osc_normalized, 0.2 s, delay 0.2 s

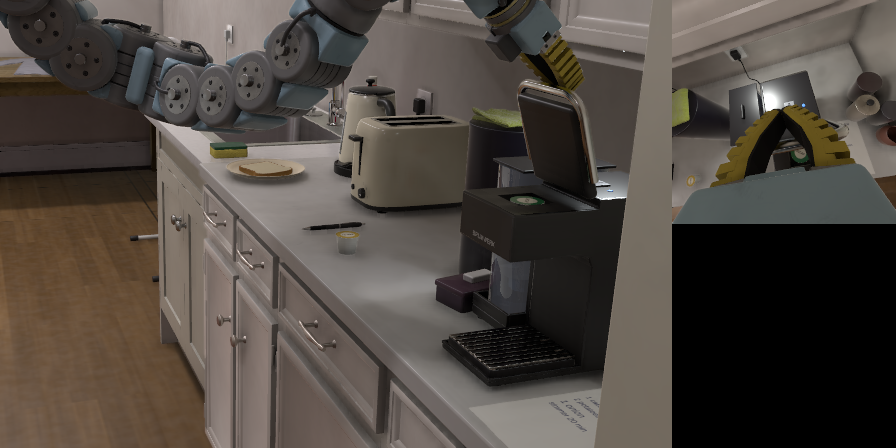R 760 -394 395, 72 0 -69, 0 -100 0, 0. Base. Camera 29 -1412 556, 36 89 -29, 93 -36 4

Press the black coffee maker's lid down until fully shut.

[-0.133, 0.001, -0.068, 0.000, 0.000, 0.000, 1.00, 0.000, 0.000, 0.000]
